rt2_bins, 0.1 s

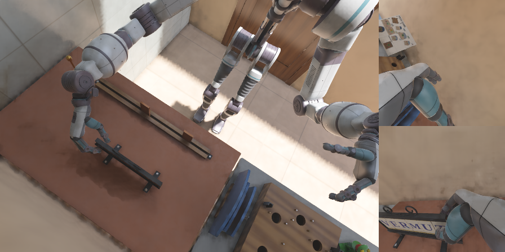R 829 -342 134, 6 69 -72, 99 -11 -3, 28, tips 21 33 153, 29 81 154, 5 80 154. L 582 365 434, 58 -81 -7, -79 -59 16, 119, tips 21 13 152, 30 -130 154, 6 -130 154. Base. Camera 911 -35 977, -38 -5 -92, -48 86 15

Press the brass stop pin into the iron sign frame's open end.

0 128 128 128 128 128 128 160 128 127 128 128 130 128 128 129 128 128 128 128 128 128 128 0 128 128 128 128 128 128 128 128 128 128 128 128
